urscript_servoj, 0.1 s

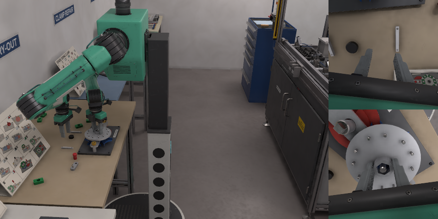R joints 41 11 -105 114 -143 92 50, 215 45 84, -1 -1 -100, -86 51 0, 35. L joints 58 27 -105 108 53 -74 -104, 385 68 77, -2 1 -100, 26 97 0, 42. Torso joints 905. Base. Camera -230 1693 1009, 4 -90 -43, -100 -5 1
servoj([0.7083, 0.1916, -1.8329, 1.9898, -2.5010, 1.5998, 0.8760]) # right
rq_move(173) # right
servoj([1.0044, 0.4772, -1.8360, 1.8860, 0.9184, -1.2860, -1.8232]) # left
rq_move(157) # left
set_torso([0.905])
set_base([0.000, 0.000, 0.0000])

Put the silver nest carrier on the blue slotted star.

servoj([0.7045, 0.1946, -1.8366, 1.9793, -2.5073, 1.5873, 0.8708]) # right
rq_move(196) # right
servoj([0.9812, 0.3564, -1.8302, 1.8003, 0.9013, -1.3028, -1.7933]) # left
set_base([0.000, 0.000, 0.0001])
